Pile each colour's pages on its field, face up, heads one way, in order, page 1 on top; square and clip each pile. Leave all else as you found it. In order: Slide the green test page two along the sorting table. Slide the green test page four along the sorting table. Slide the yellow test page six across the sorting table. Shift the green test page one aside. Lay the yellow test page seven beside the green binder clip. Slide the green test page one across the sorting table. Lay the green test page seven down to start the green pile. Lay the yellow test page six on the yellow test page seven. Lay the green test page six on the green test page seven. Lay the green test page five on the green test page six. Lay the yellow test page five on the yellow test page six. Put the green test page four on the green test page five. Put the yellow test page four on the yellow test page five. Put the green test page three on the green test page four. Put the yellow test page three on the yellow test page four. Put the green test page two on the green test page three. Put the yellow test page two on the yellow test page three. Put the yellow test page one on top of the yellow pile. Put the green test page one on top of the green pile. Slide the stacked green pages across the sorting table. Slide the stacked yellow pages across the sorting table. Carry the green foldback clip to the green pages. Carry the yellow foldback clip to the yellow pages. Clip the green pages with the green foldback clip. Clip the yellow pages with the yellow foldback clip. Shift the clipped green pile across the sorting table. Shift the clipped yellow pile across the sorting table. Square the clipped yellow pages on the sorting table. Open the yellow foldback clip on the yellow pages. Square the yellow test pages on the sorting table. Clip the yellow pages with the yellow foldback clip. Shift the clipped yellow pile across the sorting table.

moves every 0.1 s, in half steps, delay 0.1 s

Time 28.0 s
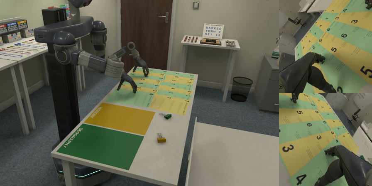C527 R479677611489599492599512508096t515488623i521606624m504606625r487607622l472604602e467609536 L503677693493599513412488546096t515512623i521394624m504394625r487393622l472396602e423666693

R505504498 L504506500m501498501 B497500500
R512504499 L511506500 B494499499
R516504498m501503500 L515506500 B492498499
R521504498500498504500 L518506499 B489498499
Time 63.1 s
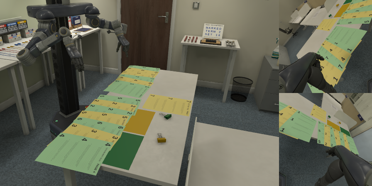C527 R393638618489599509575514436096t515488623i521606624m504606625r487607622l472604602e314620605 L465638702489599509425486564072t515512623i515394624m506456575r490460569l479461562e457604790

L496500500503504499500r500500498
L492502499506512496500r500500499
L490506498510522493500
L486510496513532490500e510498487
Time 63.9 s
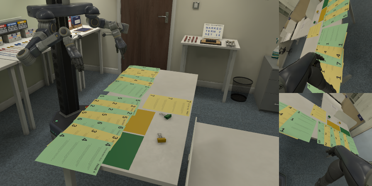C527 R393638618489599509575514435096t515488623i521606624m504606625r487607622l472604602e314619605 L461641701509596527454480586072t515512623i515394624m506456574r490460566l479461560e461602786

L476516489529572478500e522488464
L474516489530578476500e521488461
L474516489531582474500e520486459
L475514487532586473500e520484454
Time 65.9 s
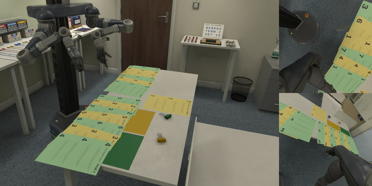C527 R393638618489599509575514436096t515488623i521606624m504606625r487607622l472604602e314620605 L439650681564544437531410469072t515512623i515394624m506456574r490460566l479461560e473590744

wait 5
L500500500
hold
hold
hold
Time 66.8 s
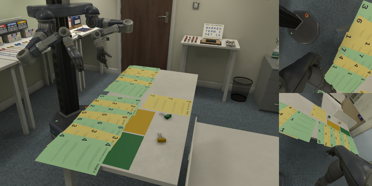C527 R393638618489599509575514436096t515488623i521606624m504606625r487607622l472604602e314620605 L439650681564544437531410469072t515512623i515394624m506456574r490460566l479461560e473590744

hold
R543512512500486500500 L501526474t500497501i500508502
R585526525497472501500 L503554444500496500500t500489502i500517502
R602532527497466501500 L506566433t500489501i500516501
R601532525498466499500e574492491 L504566436499496502500t500488500i500512500
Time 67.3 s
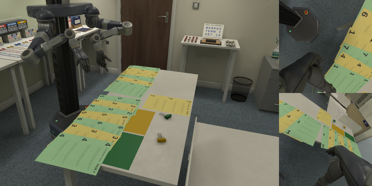C527 R405641622487599506583514446096t515488623i521606624m504606625r487607622l472604602e322619604 L440658673565544438532410470059t515506625i515407626m506456574r490460566l479461560e472594739

R599530528498466499500e575488494 L503564449499496502500t500490500i500511500
R598530530496466498500e576490501 L506564461500498500500t500489500i500512500
R598530530496466498500e576490505 L512568477t500487500i500511500
R599530528496466498500 L514568489t500489500i500505500
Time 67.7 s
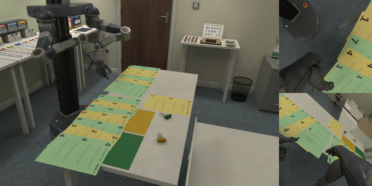C527 R427649627486599501594514470096t515488623i521606624m504606625r487607622l472604602e339617603 L442673662567544440532410470038t515492625i515421626m506456574r490460566l479461560e469602729

R600530527498466499500 L508542497t500491500i500503500
R600530527499466497500 Lt500492499i501512498m500500499r500500499l500500499
R599530528497466497500 Lt500500499i500501500m501500500r500499500l501500500
R599530528496466498500 Lt500494499i500506499m500500499r500500499
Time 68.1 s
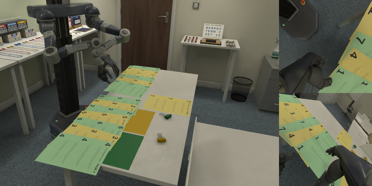C527 R450656633486599496599514495096t515488623i521606624m504606625r487607622l472604602e357615606 L443680661566544440533410470022t515481624i516430625m506456574r490460566l479461559e467607729

R600530527498466499500e583480541 L499498502t500500501i499494501m500500501r500500501l500500501
R598530526499468497500e583480550
R594528524497470497500e581482560
R588526524497470497500 Lt500501500
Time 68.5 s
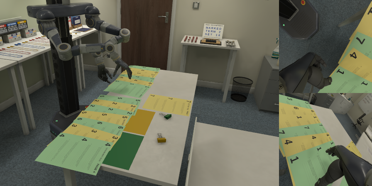C527 R472663638487599491597514520096t515488623i521606624m504606625r487607622l472604602e375611616 L444680661566544439533410470024t515480625i515426626m506456574r490460567l479461560e467607729

R560516518499478497500 Lr500500499
R523506508
hold
hold
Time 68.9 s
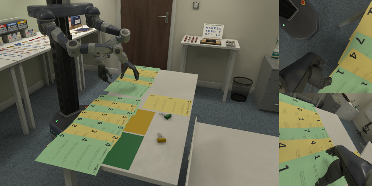C527 R482666641489599489594514531096t515488623i521606624m504606625r487607622l472604602e387608627 L444680661566544439533410470025t515481625i515425626m506456575r490460566l478461560e467607729

hold
hold
hold
R499530497 L520498494
R500560496 L542498488500498500500
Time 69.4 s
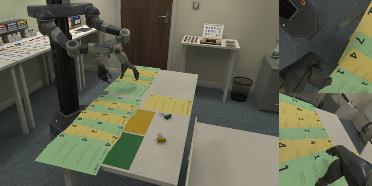C527 R482666641489599489594514531096t515488623i521606624m504606625r487607622l472604602e387609626 L444680661566544439533410470025t515481625i515425626m506456575r490460566l478461560e467607729

R501558498 L551500488
R500536500 L549498489
R497514501 L540486489
R495502502 L527474492
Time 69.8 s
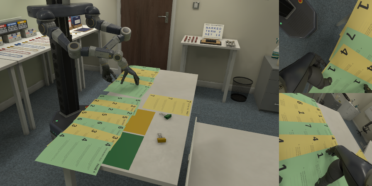C527 R483677640489599489594514531096t515488623i521606624m504606625r487607622l472604602e388613630 L454680658567544440533410471025t515481625i515425626m506456575r490460566l478461560e469604733

L517462497
L509456509
L513468534
Rm501500500 L518488558
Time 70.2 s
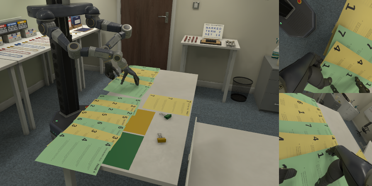C527 R483677640490599489594513531096t515488623i521606624m503606625r487607622l472604602e387613630 L459673658567544440533410471025t515481625i515425626m506456575r490460566l478461560e471598736

L522498569
L521498571
Rm501500501 L521498571
L521498571e496476573
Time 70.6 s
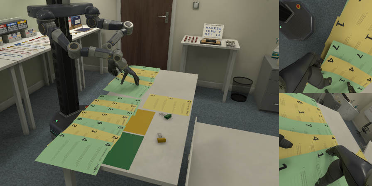C527 R483677640490599489594513531096t515488623i521606624m504606625r487607622l472604602e387613630 L464671672567544440533410471025t515481625i515425626m506456575r490460566l478461560e473594751

L521500571e493472571
R496502500 L519500565e490472563
L511498540
L503498512
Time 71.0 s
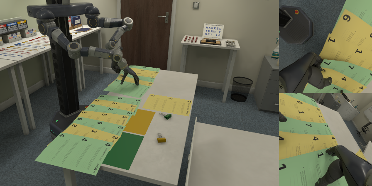C527 R483677640490599489594513531096t515488623i521606624m504606626r487607622l472604602e387613630 L469671687567544440533410471025t515481625i515425626m506456575r490460566l478461560e471589767

hold
hold
hold
hold
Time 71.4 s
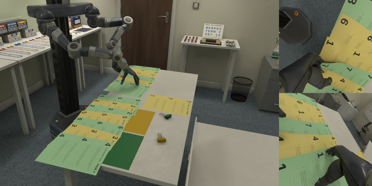C527 R483677640490599489594513531096t515488623i521606624m504606626r487607622l472604602e387613630 L469671689567544440533410471025t515481625i515425626m506456575r490460566l478461560e471588769

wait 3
L496502500t500494500i500506500
L496506500
L495508502i500506500
R495500498m500501500 L493508501t500495500i500507500
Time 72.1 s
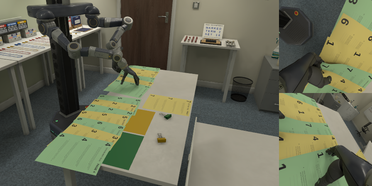C527 R483677640490599489594513531096t515488623i521606624m504606626r487607622l472604602e387613630 L469672689567544440533410471018t515476625i515430626m506456575r490460566l478461560e471588769

R490486487 L492508503t500495500i500506500
R485474469 L494508504499500497500t500495500i500507500
R479480445m499499500 L495508502t500495500i501507500
R474496430 L493508501t500495500i501507500
